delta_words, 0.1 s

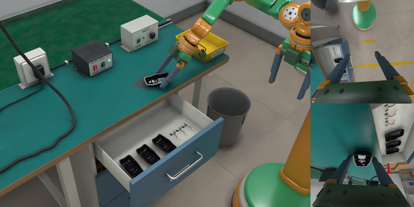R 35 776 966, -56 81 -16, 25 -2 -97, 65. L 376 609 732, 0 100 0, 66 0 -75, 80. Camera 961, 1 68 73, 100 -2 0

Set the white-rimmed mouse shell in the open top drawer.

R down 1 close 4 L right 0 tipaway 0
